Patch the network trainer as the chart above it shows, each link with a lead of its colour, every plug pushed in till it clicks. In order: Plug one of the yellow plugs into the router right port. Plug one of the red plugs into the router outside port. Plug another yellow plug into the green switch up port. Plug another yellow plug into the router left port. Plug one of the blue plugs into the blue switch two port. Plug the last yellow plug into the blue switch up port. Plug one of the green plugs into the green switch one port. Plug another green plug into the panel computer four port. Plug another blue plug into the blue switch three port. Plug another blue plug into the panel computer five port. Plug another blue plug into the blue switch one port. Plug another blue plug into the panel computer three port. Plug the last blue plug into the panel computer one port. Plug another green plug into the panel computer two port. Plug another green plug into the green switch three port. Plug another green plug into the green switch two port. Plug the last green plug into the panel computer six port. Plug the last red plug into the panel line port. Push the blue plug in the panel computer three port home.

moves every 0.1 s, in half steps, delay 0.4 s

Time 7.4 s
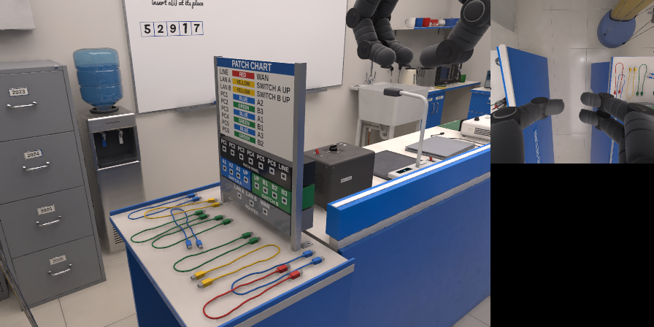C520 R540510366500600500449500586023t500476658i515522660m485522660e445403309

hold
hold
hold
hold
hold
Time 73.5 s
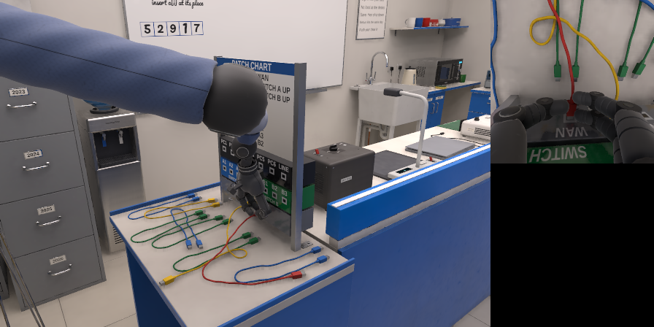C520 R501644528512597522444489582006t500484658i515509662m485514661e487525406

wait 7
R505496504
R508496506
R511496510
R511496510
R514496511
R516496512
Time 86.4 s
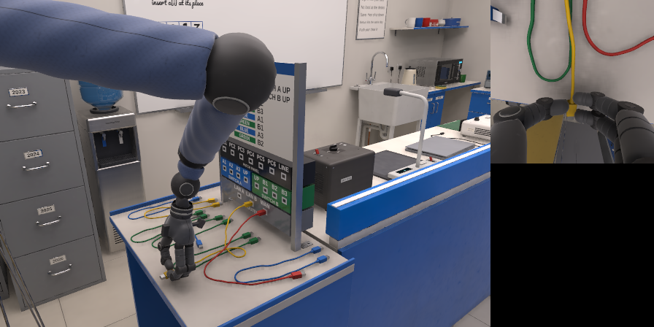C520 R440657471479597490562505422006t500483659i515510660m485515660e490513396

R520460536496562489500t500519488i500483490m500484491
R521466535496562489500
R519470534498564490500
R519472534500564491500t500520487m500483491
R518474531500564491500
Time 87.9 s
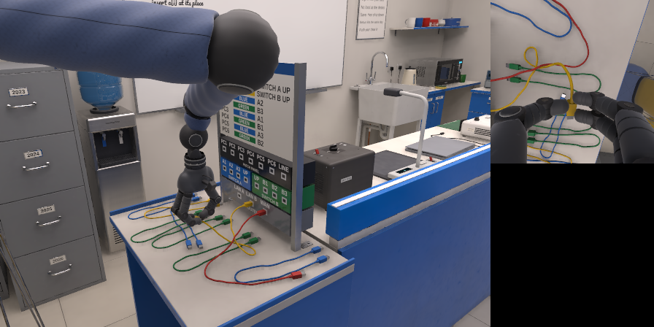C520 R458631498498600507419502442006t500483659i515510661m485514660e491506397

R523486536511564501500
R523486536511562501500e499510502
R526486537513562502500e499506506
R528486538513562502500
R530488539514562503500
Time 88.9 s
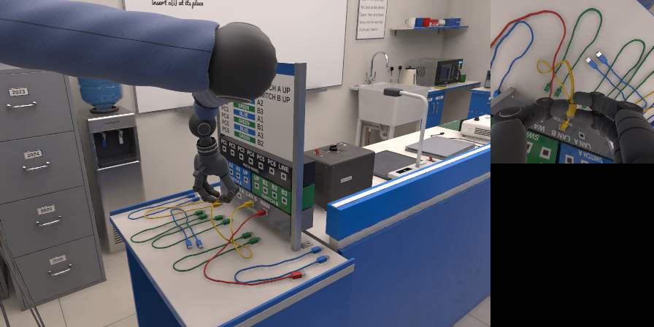C520 R472625517511598519416499554006t500483659i515510661m485514660e490511401

R539502539
R529504527
R517502515t500519488i500484490m500484491
R507500508t500515491i500486492m500487493
R503498504i500487493m500487494
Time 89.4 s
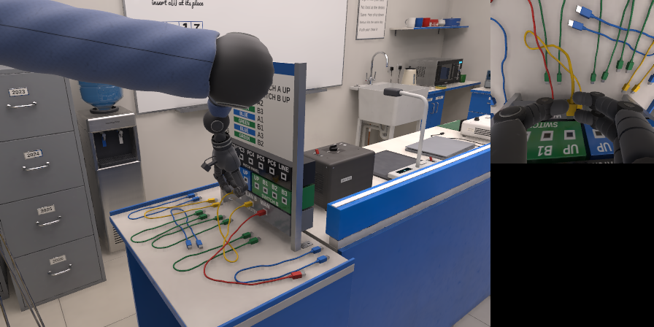C520 R485624530515596523444489582006t500483659i515510661m485514660e490514408

hold
hold
hold
hold
hold
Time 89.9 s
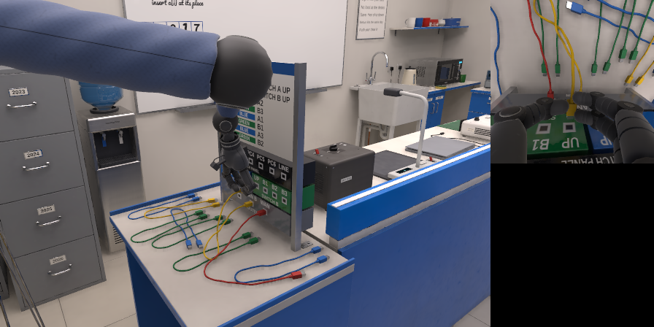C520 R490625535516596523444489582006t500483659i515510661m485514660e489515411

hold
hold
hold
hold
hold
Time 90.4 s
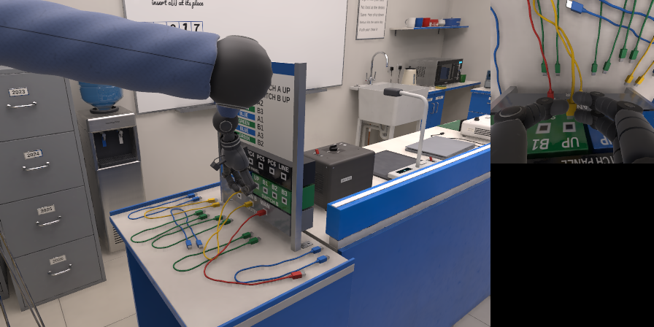C520 R490625535516596524444489582006t500483659i515510662m485514661e489515411

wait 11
R501494503499500502500
R505490504498500504500
R508486506498500504500
R507486508497500505500
R507490508
R508496506
R506500505
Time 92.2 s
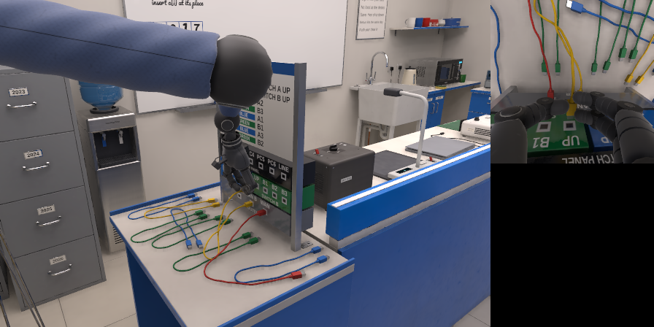C520 R491625535515596523444489582006t500484659i515510662m485514661e489514411

R505500504
R503500504
R503500504
R503500504
R503496504
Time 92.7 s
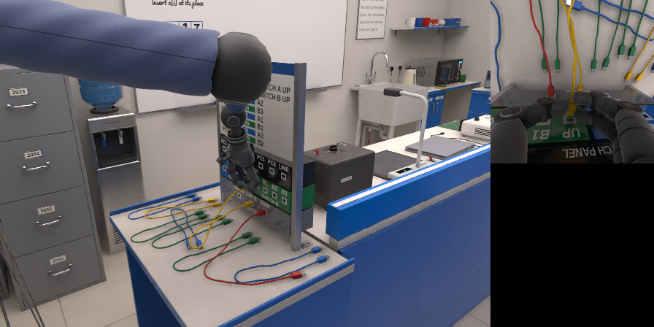C520 R494624537512597522444488582006t500484659i515510662m485514661e489514413

hold
Rt500517490i500484490m500485491
Rt500518488i500483489m500484490
R499496502t500520487i500482488m500482489
Re501494507
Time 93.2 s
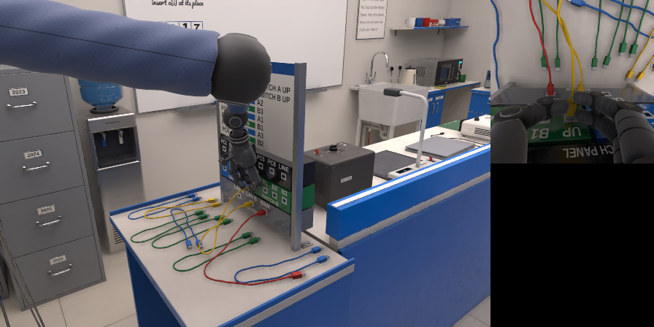C520 R495624538512597522444488582006t500484659i515510662m485514661e489514414

hold
hold
hold
hold
hold
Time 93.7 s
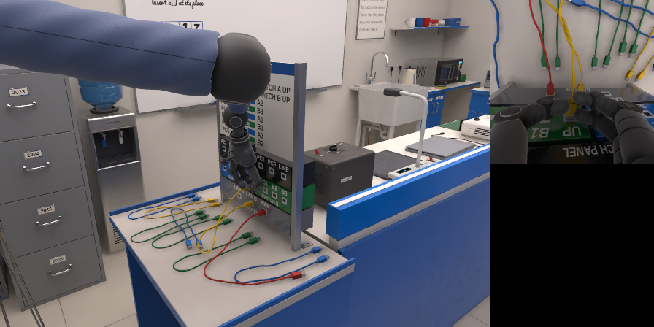C520 R495624538512597522444488582006t500484659i515510662m485514661e489514414

hold
hold
hold
R503496504
R506496505
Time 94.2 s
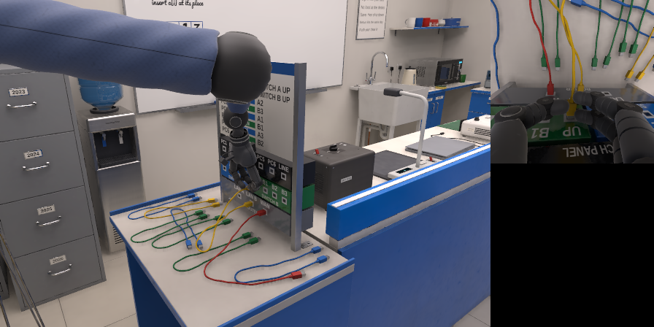C520 R495624538512597522444488582006t500484659i515510662m485514661e489513414

R509496509
R509496509
R511496510
R513496511
R514496511
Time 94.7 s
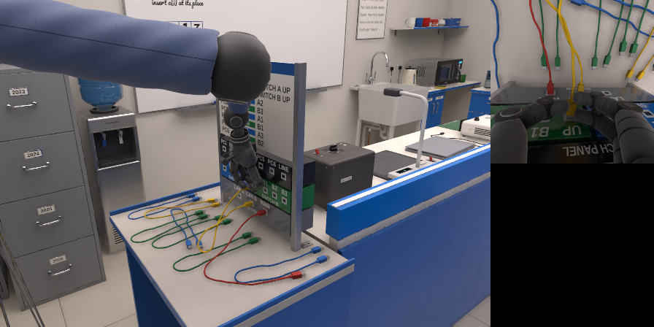C520 R496624538512597522444488582006t500484659i515510662m485514661e489513415

R514496511
hold
hold
hold
R514496511
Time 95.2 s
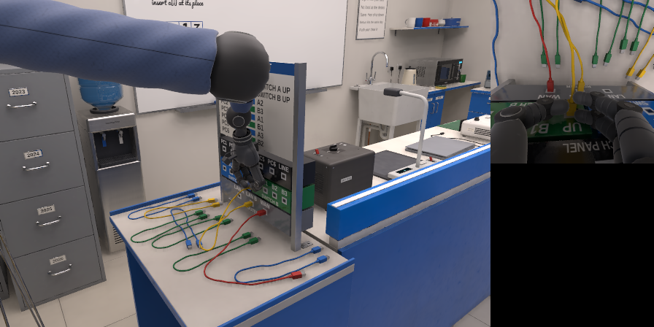C520 R497624539512597522444488582006t500484659i515510662m485514661e489513416

R516496512
hold
hold
R507496508
R500496504
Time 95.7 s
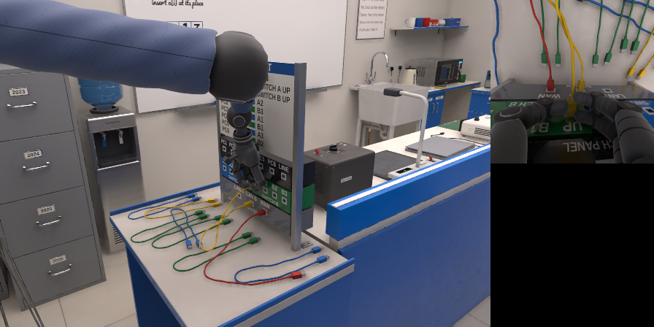C520 R498624539512597522444489582006t500484659i515510662m485514661e489513416

R496496500
R494496499
R495496502
R498496504
R500496504
hold
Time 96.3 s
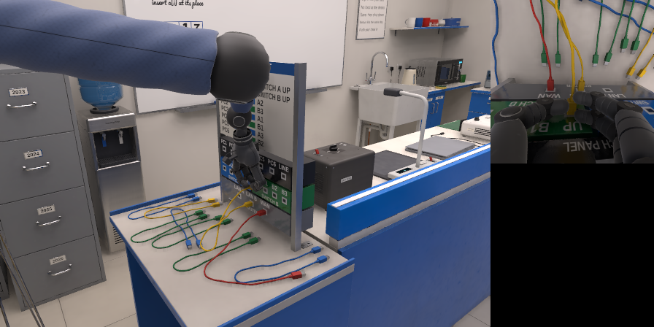C520 R498624539512597522444488582006t500484659i515510662m485514661e489514416

hold
R497498501
hold
hold
hold
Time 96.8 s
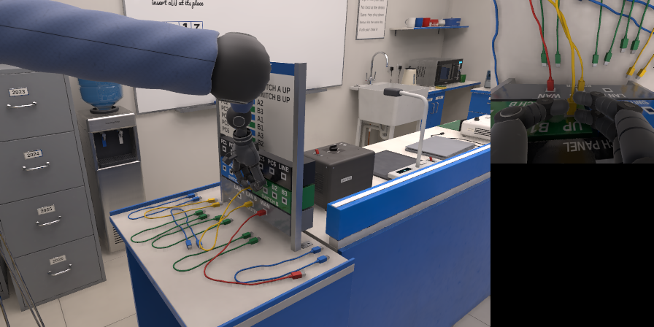C520 R498624539512597522444488582006t500484659i515510662m485514661e489514416

R497496501
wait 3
Rm500483490
Rt500514491i500489492m500488493
Rt500503497i500501496m500498497
Rt500496500i500509498m500505499
Rt500495500i500510498m500506499
R497496501t500494500i500508500
Rt500497500i500503500m500505500
Rt500499500
Rt500501500
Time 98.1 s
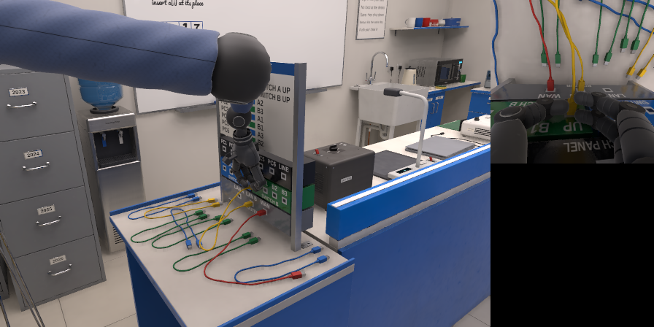C520 R498624539512597522444488582008t500483658i515513660m485515660e489514415

hold
R496496500m500501501
R494494499
R487490498m500500501
R470486492m500499500
R452486488m500498500
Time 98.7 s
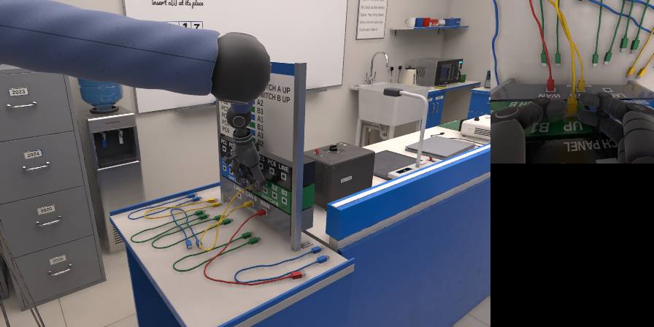C520 R498624539512597522444488582019t500479659i515520660m485521659e489514415

R429490485498500499500
R413496487497498501500
R395504491495496502500e497508521
R386512496492496503500e495508538
R382518500489496504500e492510552
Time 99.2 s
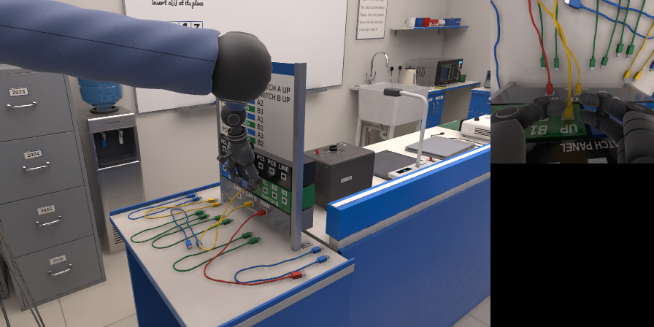C520 R492622538512597522444488582019t500479659i515520660m485521660e489513414

R386522502488496505500e493490564
R385526504488494505500e492480576
R388528506488494505500e488476583
R388532506488494507500e482494582
R392532507488494507500e477508580
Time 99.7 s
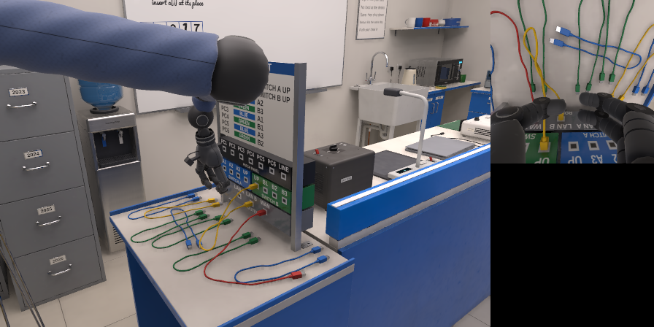C520 R465624535511598518442492581018t500479659i515520660m485520660e488515421

R390536506488494507500e472500589
R392538507490496506500e469504587
R394542508491496505500e464528578
R396548507493496505500e461548566
R412546508494496504500
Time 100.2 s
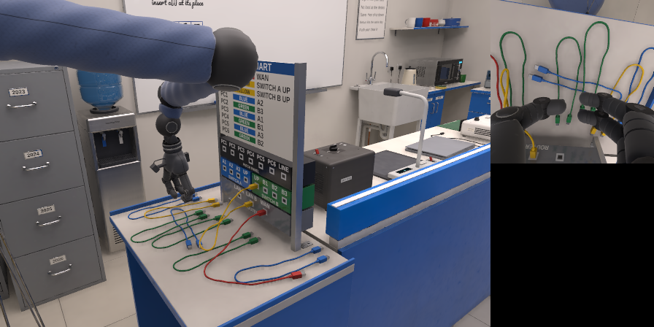C520 R436633536505600508438497579018t500479659i515520660m485520660e484512443

R426542506
R448536506
R465530503
R484518501
R491510500
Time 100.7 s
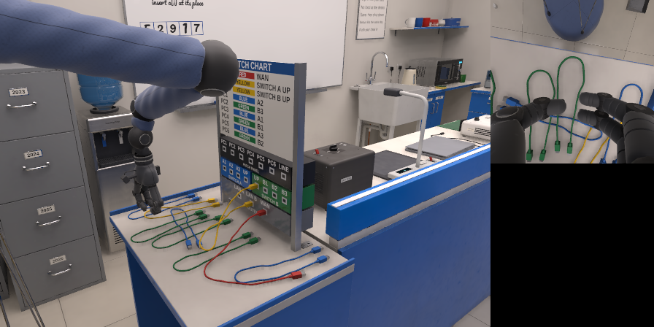C520 R408645538501600500435500576018t500479659i515520660m485520660e474519464

R496504500
hold
R497498501
hold
hold
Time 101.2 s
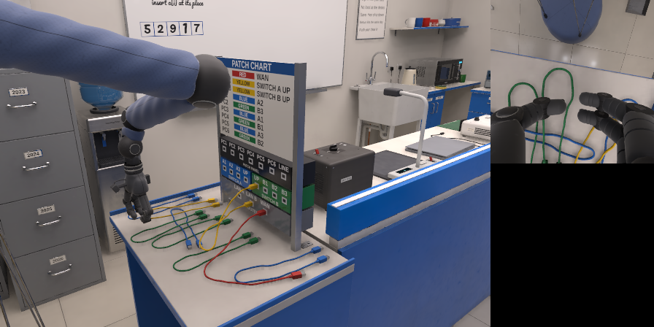C520 R401652539500600500435501576018t500479659i515520660m485520660e470526468

R497508501
R496520500
R496534498
R496542498502500501500e494526495
R496538498
R498528499
R498518499500500500500
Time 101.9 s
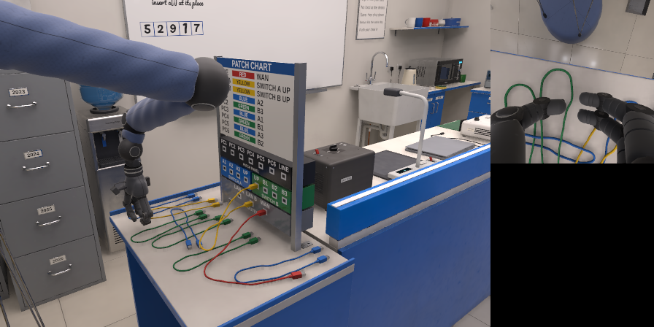C520 R400655539500600500435500576018t500479659i515520660m485520660e470528468

R497510501
R497504501
hold
hold
hold
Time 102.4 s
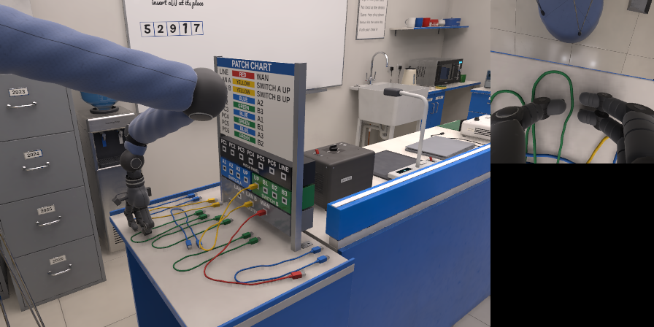C520 R400664538500600500435500576018t500479659i515520660m485520660e468533467

Rt500505500i500495500m500495500
hold
Rm500495500
Rt500503500i500495500m500495500
Rt500503500m500495500
Rt500504500i500495500m500495500
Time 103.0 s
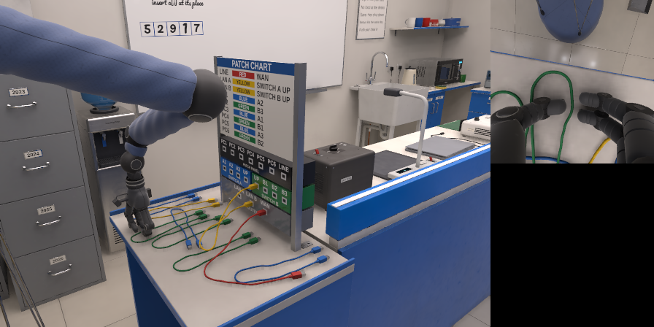C520 R400665538500600500435500576016t500480659i515519660m485519660e468533467

Rt500504500i500495500m500495500
Rt500504500i500495500m500496500
R497500501t500504500i500495500m500495500
Rt500504500i500495500m500494500
Rt500505500i500495500
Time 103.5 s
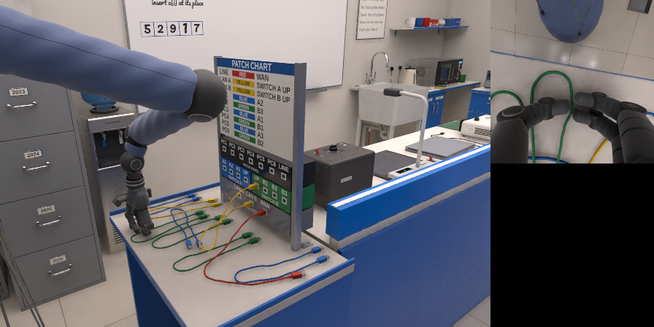C520 R400665538500600500435500576002t500486659i515512660m485511660e468533467

R498502499t500505497i500496498m500496497
Rt500510493i500492495m500492494
Rt500514491i500489493m500489493
hold
hold
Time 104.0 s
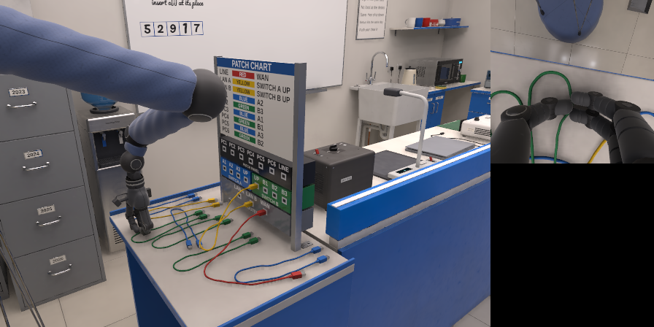C520 R400665539500600500435500576000t500490660i515507661m485506662e468533467

hold
hold
R496488500
R494474499
R486456491
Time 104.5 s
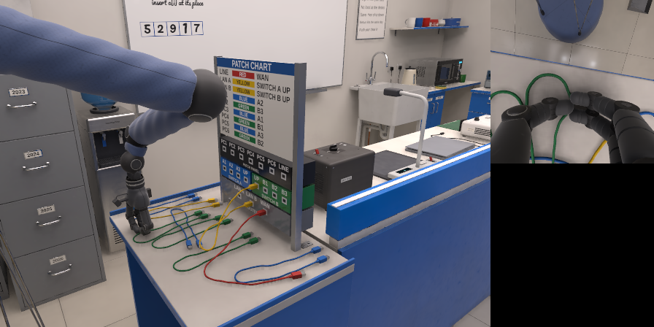C520 R400665538500600500435500576000t500491659i515506660m485506661e468533467

R478444481
R471436464500496500500
R468438442498490499500e520464485
R475448428498482499500e524460478
R488458419498476499500e528432483
